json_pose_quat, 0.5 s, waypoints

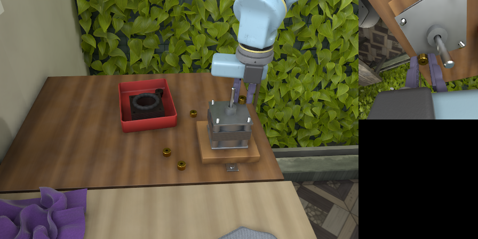R 444 -289 106, 0 0 -100, 98 -22 0, 16. Camera 618 215 463, -5 -77 -63, -100 6 1
{"arm": {"position": [0.444, -0.289, 0.106], "rotation": [0.000, -0.780, -0.626, 0.000], "gripper": 0.016}}

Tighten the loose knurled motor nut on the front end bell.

{"arm": {"position": [0.451, -0.283, 0.106], "rotation": [0.001, -0.996, -0.085, -0.001], "gripper": 0.000}}
